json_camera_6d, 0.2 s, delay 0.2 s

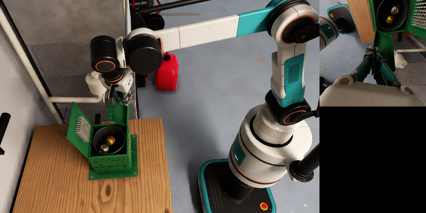R -119 -31 857, 9 40 91, -94 -26 20, 2. Camera 968, 0 -62 -78
{"arm": {"position": [-0.119, -0.031, 0.857], "rotation": [-0.321, 0.879, -0.352, -0.943, -0.263, 0.204], "gripper": 0.002}}

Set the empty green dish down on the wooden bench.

{"arm": {"position": [-0.079, -0.071, 0.882], "rotation": [-0.220, 0.765, -0.605, -0.975, -0.174, 0.135], "gripper": 0.000}}
